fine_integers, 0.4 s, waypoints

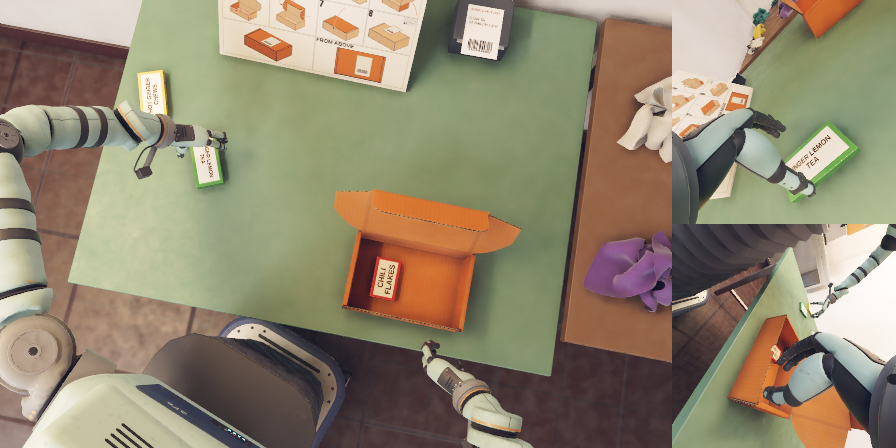R 347 -288 921, 45 0 -89, 1 100 0, 34, tips 13 16 104, 18 62 106, 4 63 105. L 463 338 843, 0 0 -100, -68 73 0, 76, tips 13 5 105, 18 -83 105, 3 -83 105. Base. Camera 265 -107 2160, 15 9 -98, 51 -86 0
34691,-28831,92139,65,26777,-46,3351,1274,1645,10447,1806,6213,10576,390,6298,10540,46259,33751,84307,11520,-29194,-17,7579,1280,497,10468,1796,-8342,10542,332,-8342,10544,0,0,0

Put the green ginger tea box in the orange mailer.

34698,-28823,92146,68,26776,-40,3362,1288,1635,10448,1810,6219,10574,393,6304,10536,45902,33584,79425,11720,-29118,-15,7544,1284,496,10470,1791,-8337,10544,335,-8360,10543,1,25,-3
